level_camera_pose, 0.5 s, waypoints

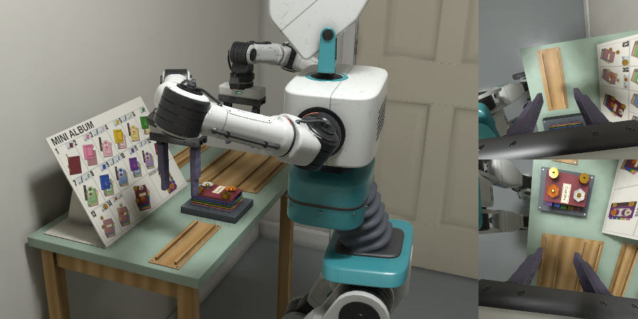R 9 590 1672, -1 100 1, -91 -1 40, 70. L -140 591 1338, 0 100 1, -91 0 40, 70. Base. Camera 728, 0 36 93, 100 0 0
R502647668499600501409499540070 L465648584500600501409500540070 B500500500

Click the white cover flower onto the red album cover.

done
